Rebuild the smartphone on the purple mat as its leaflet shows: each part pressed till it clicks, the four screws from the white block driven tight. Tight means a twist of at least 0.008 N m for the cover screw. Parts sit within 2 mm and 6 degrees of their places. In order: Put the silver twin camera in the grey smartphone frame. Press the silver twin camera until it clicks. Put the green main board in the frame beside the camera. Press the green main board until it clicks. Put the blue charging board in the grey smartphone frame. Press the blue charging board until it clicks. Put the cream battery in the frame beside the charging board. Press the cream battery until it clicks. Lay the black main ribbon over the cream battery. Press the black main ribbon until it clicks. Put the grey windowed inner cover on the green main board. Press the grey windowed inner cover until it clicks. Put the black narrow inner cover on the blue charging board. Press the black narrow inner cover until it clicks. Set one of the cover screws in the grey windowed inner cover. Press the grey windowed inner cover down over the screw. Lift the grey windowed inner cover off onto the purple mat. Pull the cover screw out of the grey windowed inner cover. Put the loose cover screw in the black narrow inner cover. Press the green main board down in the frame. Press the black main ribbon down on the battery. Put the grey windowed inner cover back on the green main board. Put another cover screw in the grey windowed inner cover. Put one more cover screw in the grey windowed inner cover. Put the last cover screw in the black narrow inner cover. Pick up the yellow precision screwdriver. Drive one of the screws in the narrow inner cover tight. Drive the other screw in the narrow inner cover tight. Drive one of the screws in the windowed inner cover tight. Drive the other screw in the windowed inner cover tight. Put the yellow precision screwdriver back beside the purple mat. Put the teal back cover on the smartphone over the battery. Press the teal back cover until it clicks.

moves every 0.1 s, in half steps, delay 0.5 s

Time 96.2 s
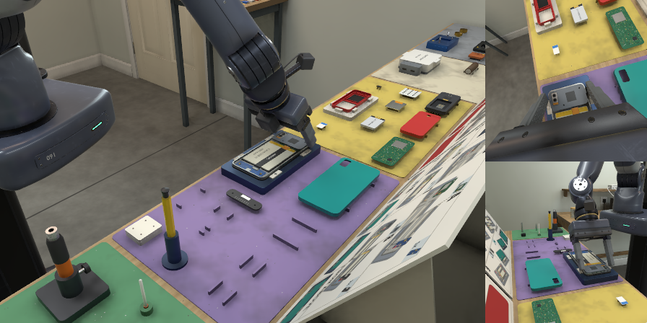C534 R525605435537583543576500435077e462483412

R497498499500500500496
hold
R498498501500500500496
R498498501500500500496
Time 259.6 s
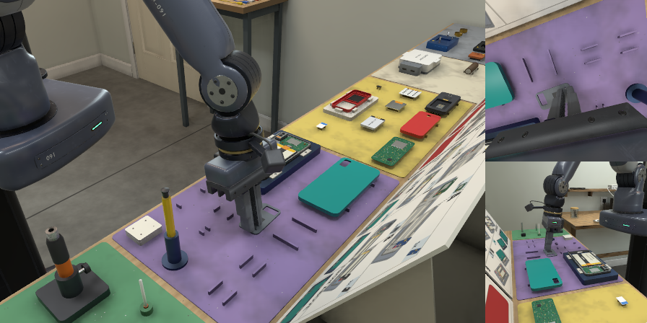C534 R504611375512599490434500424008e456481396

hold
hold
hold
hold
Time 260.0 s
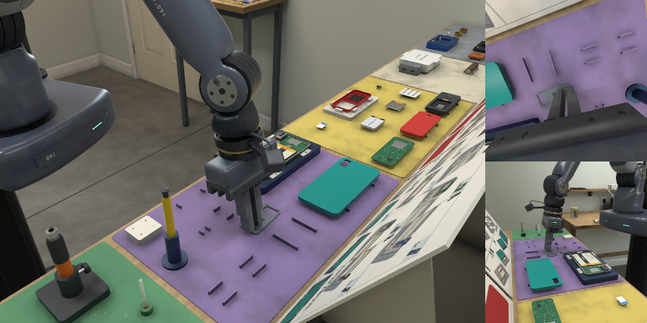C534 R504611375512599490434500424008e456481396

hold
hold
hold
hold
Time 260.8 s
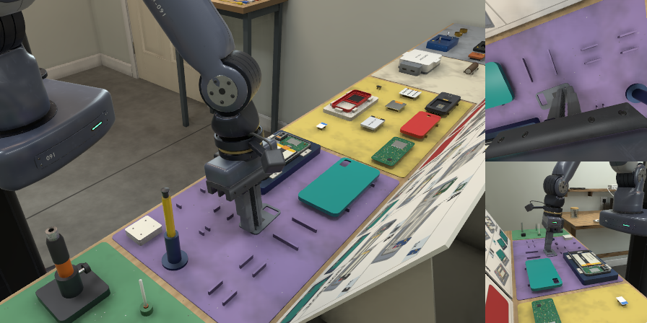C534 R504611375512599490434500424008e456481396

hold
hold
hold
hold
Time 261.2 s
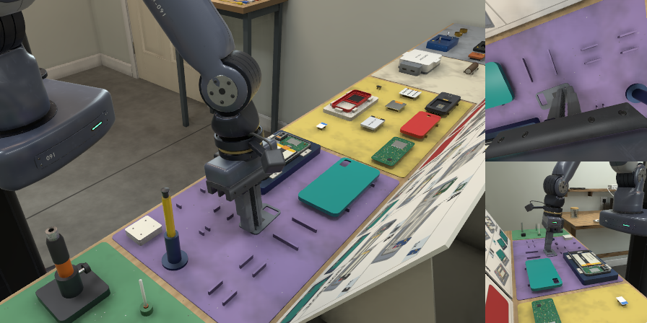C534 R504611375512599490434500424008e456481396

hold
hold
hold
hold
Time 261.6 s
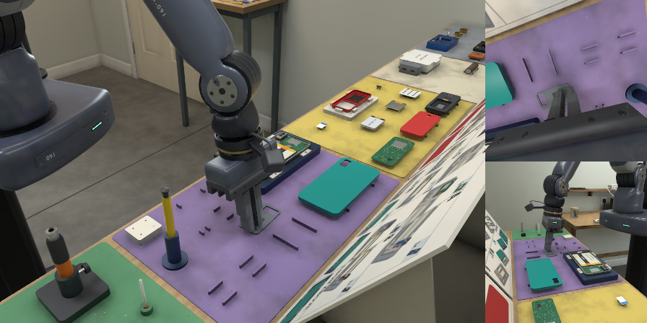C534 R504611375512599490434500424008e456481396

hold
hold
hold
hold
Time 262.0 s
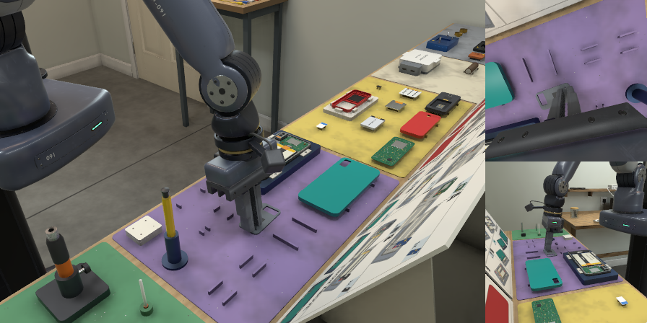C534 R504611375512599490434500424008e456481396

hold
hold
hold
hold
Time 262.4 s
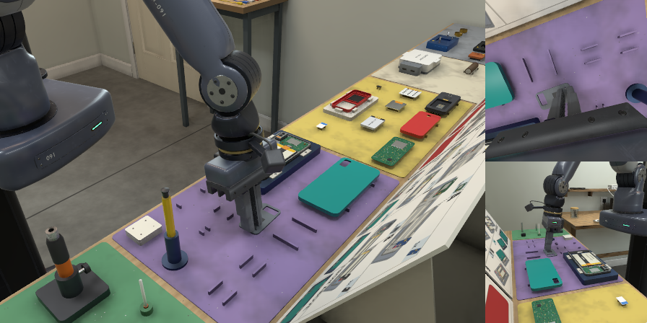C534 R504611375512599490434500424008e456481396

hold
R500498500504492505500
R499500498509486510500
R499500496514492516500
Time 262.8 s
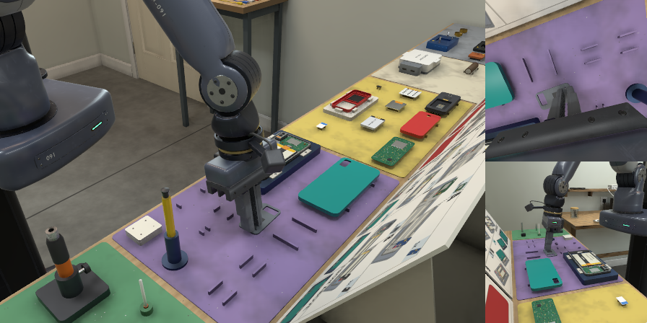C534 R504611375512599490434500424008e456481396

R497500499515498518500
R498500501510500511500
hold
hold
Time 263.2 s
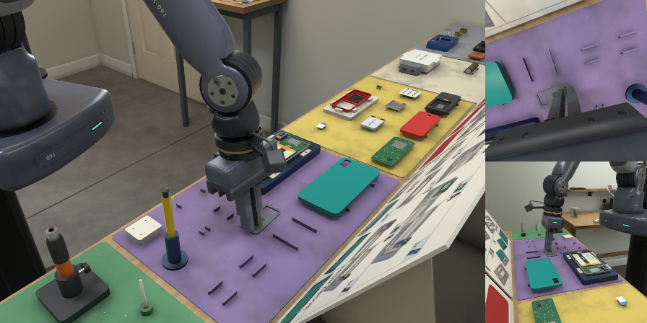C534 R504611375511599491436500423008e456481395

R498500501
hold
hold
hold
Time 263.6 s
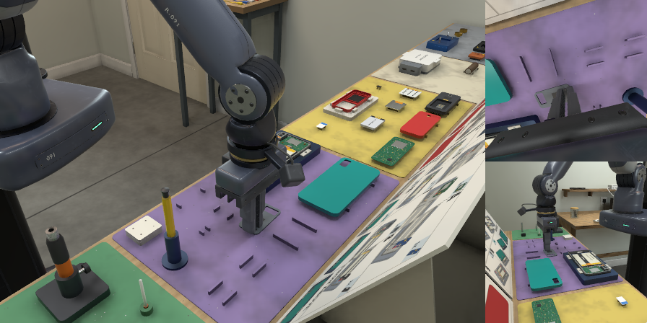C534 R504612375500600501439500421008e458484392

hold
hold
R496498499
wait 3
R498502501
hold
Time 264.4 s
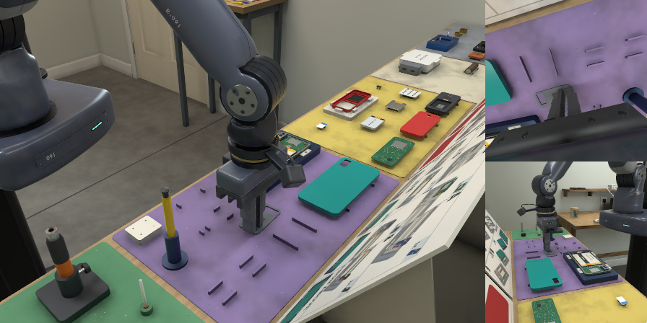C534 R504612375500600501439500421008e458484392

hold
R498502501
hold
hold
hold
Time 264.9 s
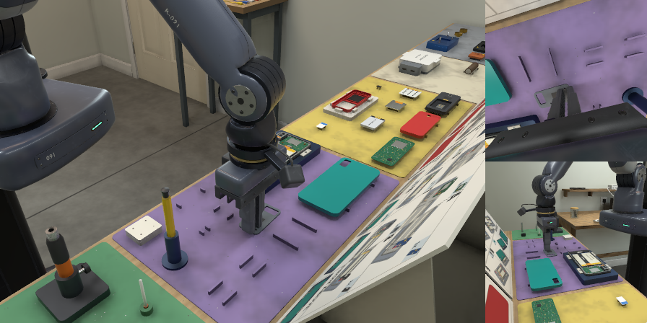C534 R504612375500600501439500421008e458484392

hold
hold
hold
hold
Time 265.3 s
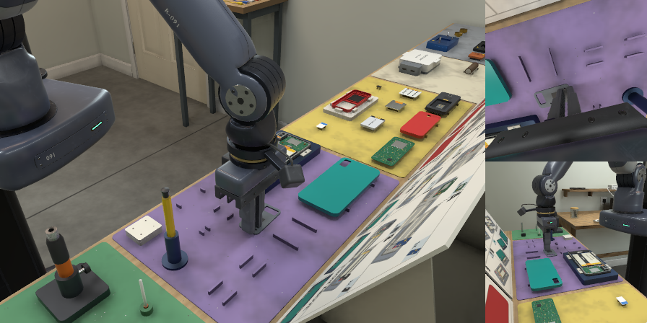C534 R504612375500600501439500421008e458484392

hold
hold
R498500501500502500500
R498496501500508500507
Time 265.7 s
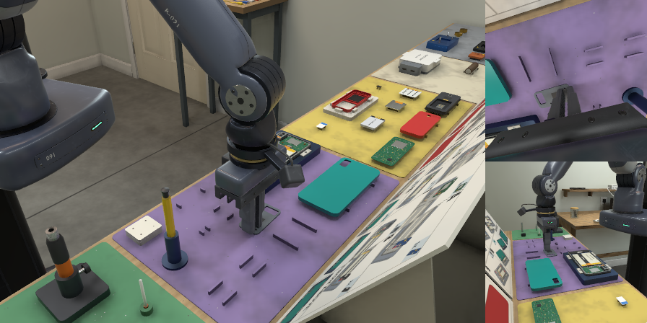C534 R504612375500600501439500421008e458484392

R500494500501526502500
R502492499499544503500
R504494499497562503500
R504496499496576501500
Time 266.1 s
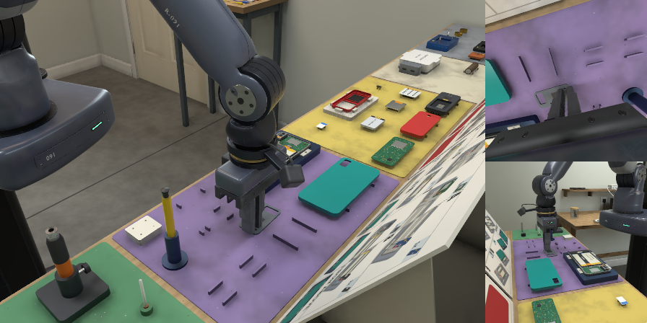C534 R504612375500600501439500421008e458484392

R504498499499582503500
R504500499499584503500
R504500499499582504500
R504500499499582504500
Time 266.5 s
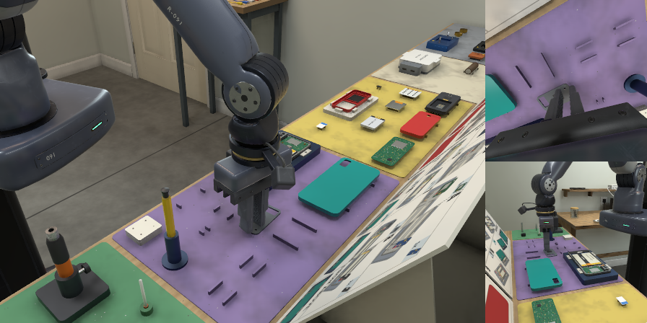C534 R504611375498600500421499439015e458484393

R504500499499580504500
R502500499501574502500
R500500500501554502500
R500500500501534502500
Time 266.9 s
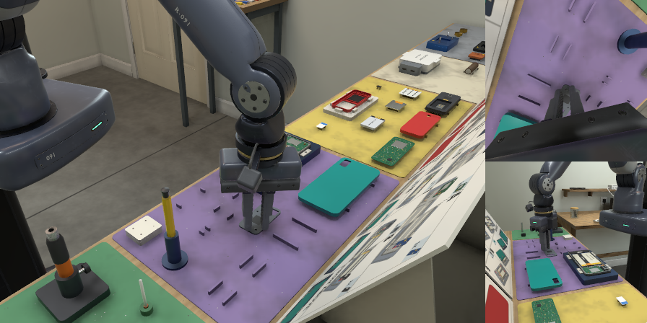C534 R505611374496600500400496497015e459485393

R500500500500516500500
hold
hold
hold
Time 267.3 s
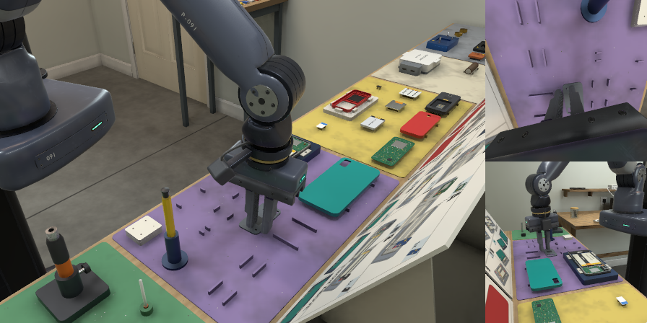C534 R506611374494600503414493551015e460487392

hold
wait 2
R498500501
R498502501
R498502501502500499500
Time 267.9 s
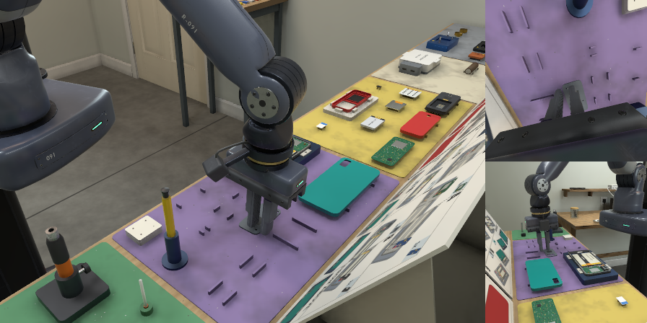C534 R507611374494600504420493560015e460487392

R498502501
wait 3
R497500499
R497502499
hold
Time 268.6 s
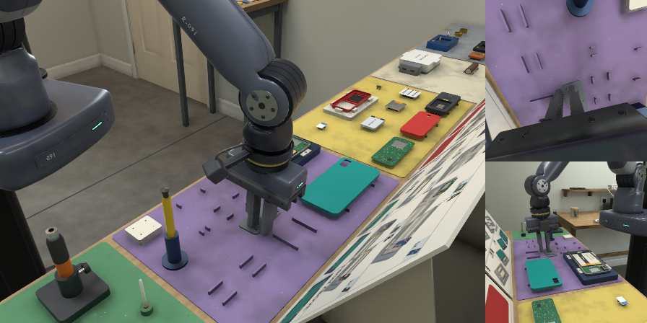C534 R507612374494600505420493560015e460487391

hold
R498502501500500500493
hold
hold
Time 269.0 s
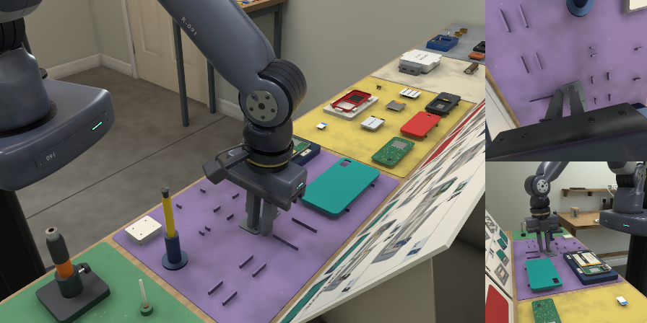C534 R507612374494600505420493560015e460487391

hold
hold
hold
R499502498
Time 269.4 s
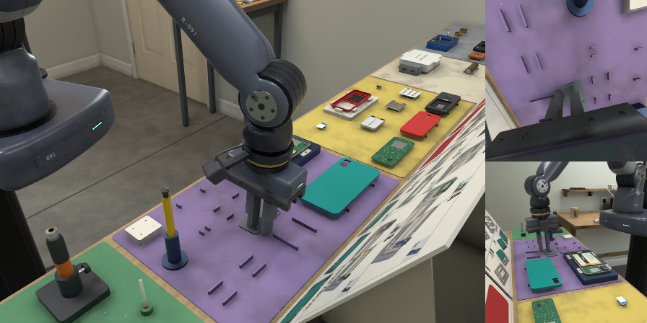C534 R506612374494600505420492560012e461488391

hold
hold
hold
hold
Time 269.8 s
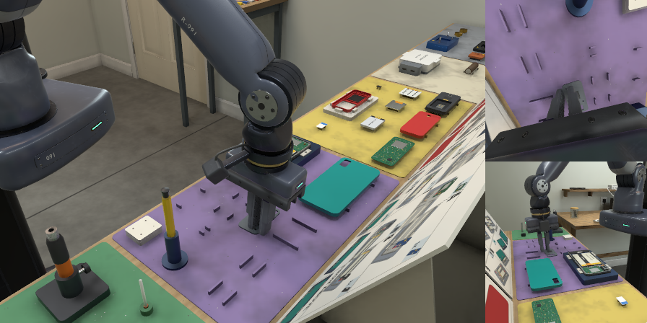C534 R506612374494600505420492560010e461488391

hold
hold
hold
hold
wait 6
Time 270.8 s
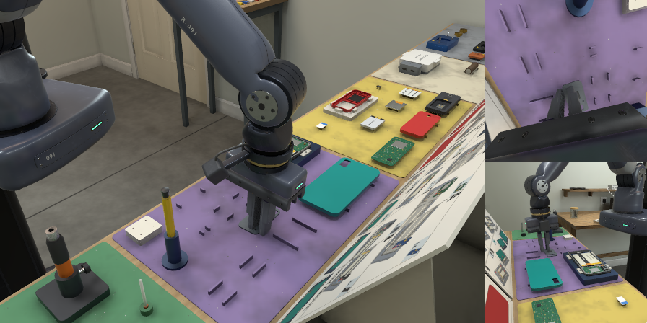C534 R506612374494600505420492560010e461488391

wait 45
R500502500500500500496
hold
hold
hold
hold
hold
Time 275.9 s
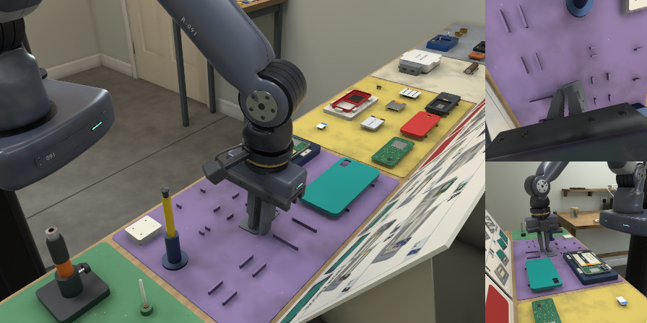C534 R506612374494600505420492560010e461488391

hold
hold
hold
hold
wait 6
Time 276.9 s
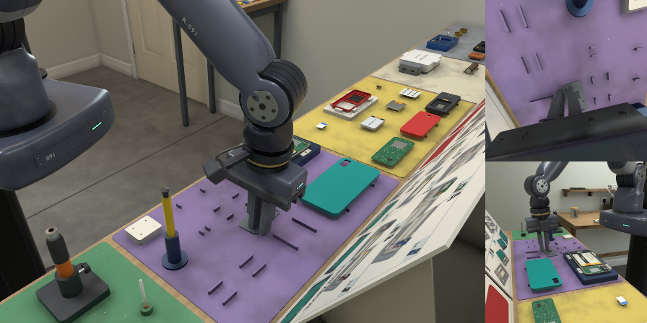C534 R506612374494600505421492560010e461488391

hold
hold
hold
hold
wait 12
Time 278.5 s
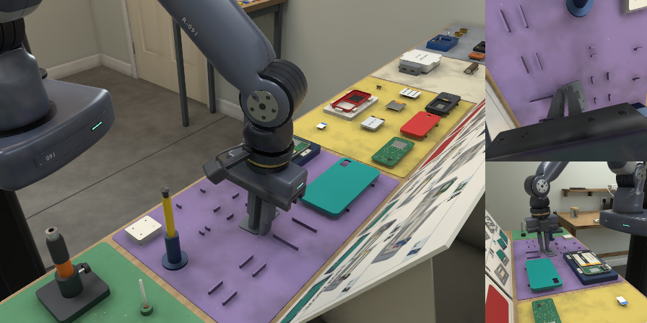C534 R506612374494600505421492560010e461488391

hold
hold
hold
hold
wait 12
